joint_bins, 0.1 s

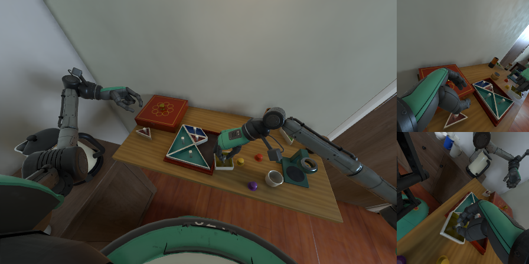R joints 40 45 -52 116 81 -71 -41, 353 -54 97, 0 1 -100, -8 100 1, 6, tips 15 36 124, 24 56 125, 6 57 125, -10 42 56, -22 42 51. L joints 39 30 15 58 79 -103 -16, 506 340 173, -33 -75 -57, -92 40 0, 30, tips 15 -24 124, 23 -69 125, 7 -69 126, -10 -41 66, -21 -39 59. Torso joints 341. Base. Head 8 48. Camera 95 10 543, 63 9 -77, 13 -99 -1

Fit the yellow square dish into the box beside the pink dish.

138 114 124 111 132 118 114 0 128 128 128 128 128 128 128 128 128 128 128 128 128 128 128 128 128 128 128 128 128 128 80 128 128 128 128 128 128 128 128 128 128 128 128 128 128 128 128 128 128 128 128 128
